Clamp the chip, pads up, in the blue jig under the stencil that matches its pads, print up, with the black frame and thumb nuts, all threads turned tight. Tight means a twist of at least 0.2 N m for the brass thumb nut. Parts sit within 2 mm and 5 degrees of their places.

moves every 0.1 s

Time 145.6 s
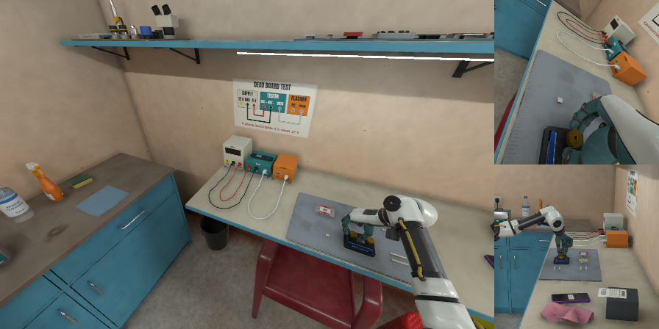C534 R597650356501600500426501567028t515526624i524568625m506569626r490541566l479539559e590615266

R499497499499450501500
R498497499500458501500
R498497499500465500500
R499498498500468500500
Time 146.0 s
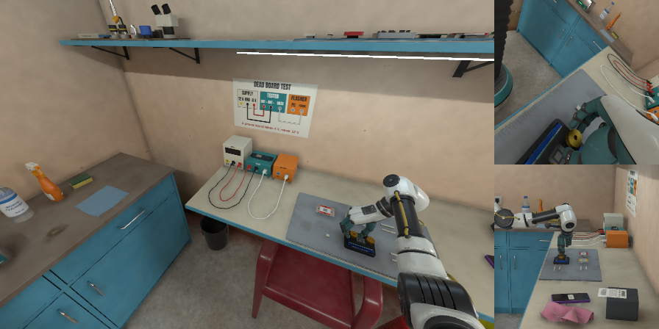C535 R598650356500600501401500514028t515526624i524568625m506569626r490541566l479539559e585603285

R498497498499478500500
hold
R499497498500498499500
hold
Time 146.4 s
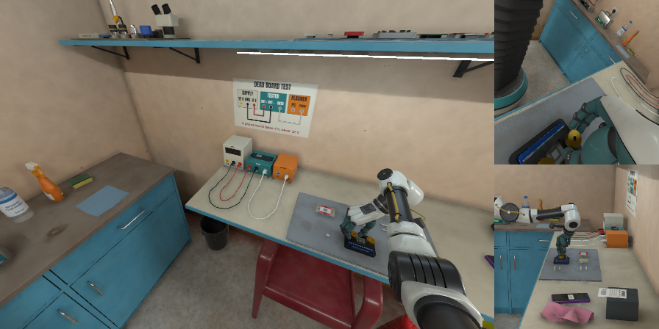C535 R598650356500600500400500500028t515526624i524568625m506569626r490541566l479539559e582596292

hold
R498498498500501500500t500503500i500498500m500496500
Rt500505500i500496500m500494500
R499498498500502500500
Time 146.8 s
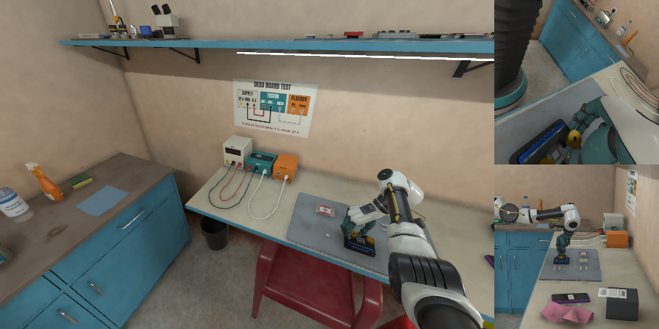C535 R597650356500600500400500500024t515527625i524567625m506566626r490541566l479539559e582597292

R499498499500504500500t500499500i500496501m500497500
R499499499500515500500t500503499i500501500m500498499
R499499498500526499500t500509498i499498499m500495498r500500498l500500499
R499498497500532500500t501515496i499496498m500494497r500500497l501500497
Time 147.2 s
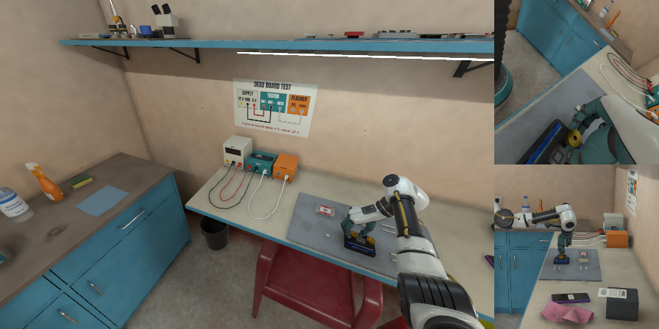C535 R598650356501600500404501527020t514529624i523564625m507564626r490541565l478539559e585603285

R499498498500539500500t502515496i499495498m499493497
R498498499500547500500i500495499m499492497r500500497l501501497
R498498499501550500500m499491497r500500497
R498498499501551500500l500500498
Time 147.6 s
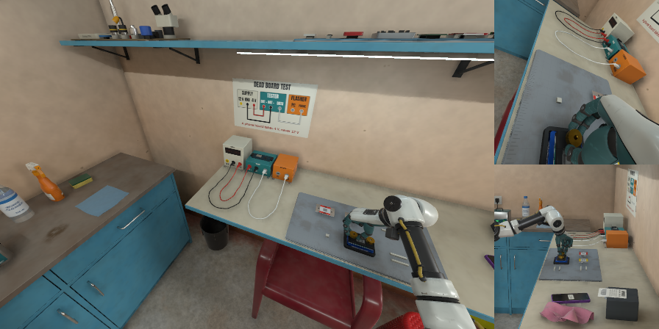C535 R597650356500600499442501581018t514531624i524564625m506564625r490541561l479540555e590615266

R498498499501551500500r500500497l500500498
R498498499501551500500
R498498500500553500500r500500497l500501498
R498498500500554499500
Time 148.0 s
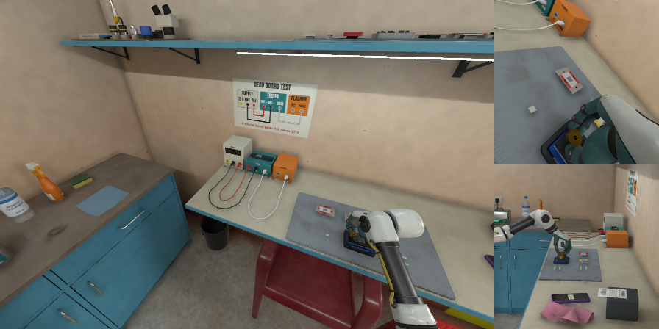C534 R597650356499600499513501599018t514530624i524564625m506563625r490540558l479541553e582625258

R498498500500555499500
R498498500500556499500t503513497r499501498l500501498
R499498500499556499500
R499498500499556499500
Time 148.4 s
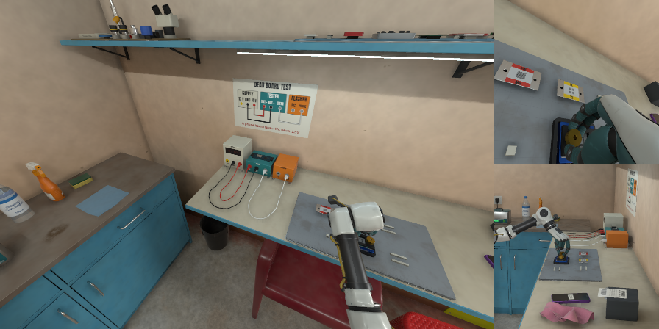C534 R598650356499600500581501558018t515530624i524564625m506563625r490541556l478542551e562629266

R499498500499555499500t502512496m500493497r500502499
R499498500499555499500
R499498500499556499500t502511497m500494498
R499497500499555499500t502512497
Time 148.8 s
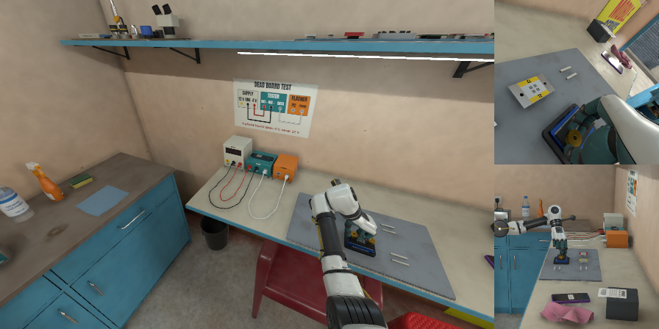C535 R598650356499600500598501481018t515530624i524563625m506563625r490543556l478542551e553621283

R499497499499553499500t502513496i499495498m500493497
R499497499499547499500
R499497499499542500500
R499497499500530500500
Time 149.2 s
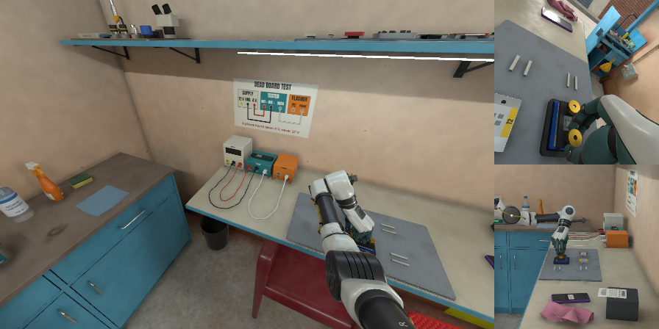C535 R598650356500600500565500424018t515530624i524563624m506563625r490543556l478542551e554603298

R499496498500515500500
hold
R499497498
hold
Rm500494498
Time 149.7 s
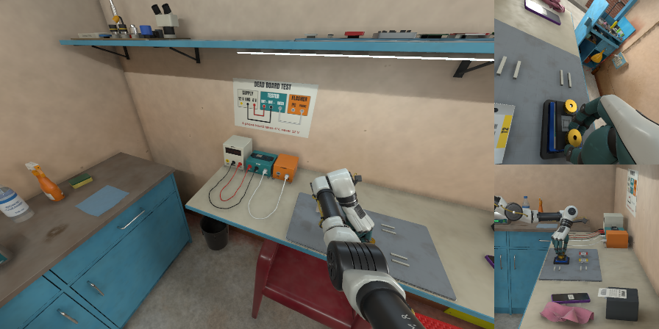C535 R598650356500600500560500420018t515530624i524563624m506563625r490543556l478542551e555599301

R499497499500498500500t501506499i499498500m500497499
R499497498500495500500t500499500i500501500m500501500
R499497498500484499500t500498500i500502500m500502500
R499497499500469499500t500497500i500503500m500503500
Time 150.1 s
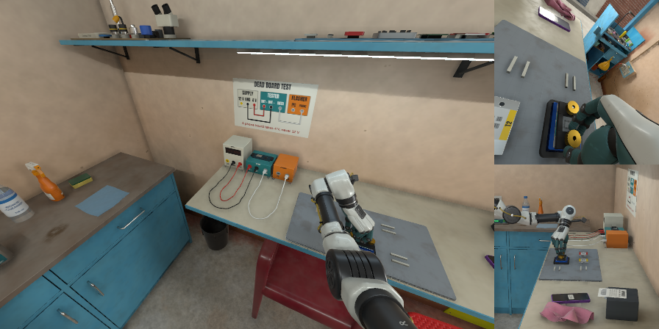C535 R598650356500600500573500431023t516527624i524565625m506564625r490543556l478542551e554603298

R498498499500458500500
R498499499500452500500i500499500
R499499499500448500500i501500500m500502500r500499504l500499503
R499499499500445500500i500501500m500502500
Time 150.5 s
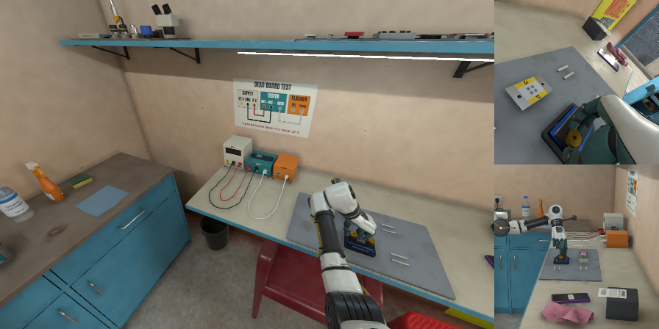C535 R598650356499600500600501496025t515526624i524566625m506567625r490542558l478541552e553620284

R499499499500445500500r500499503
R499498498500445500500r500500502l501498503
R499498499501446500500i500501501r500500502l501498503
R499498499501445500500l500499502
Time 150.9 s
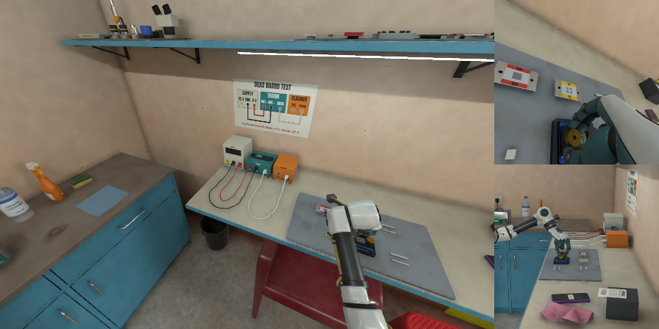C535 R598650356500600499571500570027t515526624i524568625m506568625r490542561l479539556e561629268

R499498499500445500500r500500502l500500502
R499498499500446501500r500500502
R499499500500446502500l501500502
R499499499500447502500r500500502
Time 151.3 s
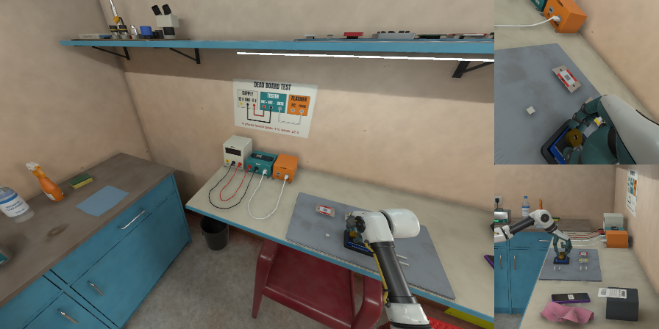C534 R597650356501600499499501600027t515526624i524568626m506568625r490542563l479539558e580626259

R499497500500447501500l500500502
R499497500500449501500r500500502
R499498500500450502500r500499501l500500501
R500498499500450502500r500499501
